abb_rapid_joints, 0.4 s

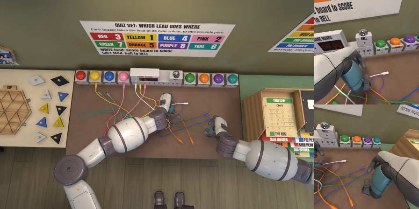R joints 113 50 -106 120 54 -74 116, 662 -142 161, -4 29 -96, 83 -52 -19, 10, tips 24 37 133, 26 80 136, 9 54 92. L joints 101 39 -102 96 42 -45 99, 810 50 84, 4 -40 -91, -99 -17 3, 11, tips 24 -36 133, 26 -80 135, 9 -55 93. Torso joints 492. Base. Camera 550 147 1236, 22 0 -98, 3 -100 1
T_ROB_R: MoveAbsJ [112.8,50.1,-106.1,120.3,53.7,-73.9,115.9], vmax, fine, tool0;
T_ROB_R: g_MoveTo 10.1;
T_ROB_R: Set_thumb [23.7,36.9,132.9];
T_ROB_R: Set_index [26.4,80.4,135.6];
T_ROB_R: Set_middle [8.7,54.3,92.5];
T_ROB_L: MoveAbsJ [100.7,38.8,-101.8,96.3,41.6,-45.1,98.5], vmax, fine, tool0;
T_ROB_L: g_MoveTo 10.8;
T_ROB_L: Set_thumb [24.2,-36.3,133.2];
T_ROB_L: Set_index [26.2,-80.4,135.0];
T_ROB_L: Set_middle [8.9,-54.5,93.1];
Set_torso [492.3];
Set_base [0.0,0.0,0.0];

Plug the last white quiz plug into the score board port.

T_ROB_R: MoveAbsJ [112.9,50.0,-106.1,120.4,53.7,-74.0,116.0], vmax, fine, tool0;
T_ROB_R: g_MoveTo 10.3;
T_ROB_R: Set_middle [8.7,54.3,92.6];
T_ROB_L: MoveAbsJ [99.5,35.9,-103.8,92.3,42.0,-35.9,92.3], vmax, fine, tool0;
T_ROB_L: g_MoveTo 10.3;
T_ROB_L: Set_thumb [24.3,-36.3,133.2];
T_ROB_L: Set_index [26.2,-81.1,134.9];
T_ROB_L: Set_middle [8.9,-54.6,92.8];
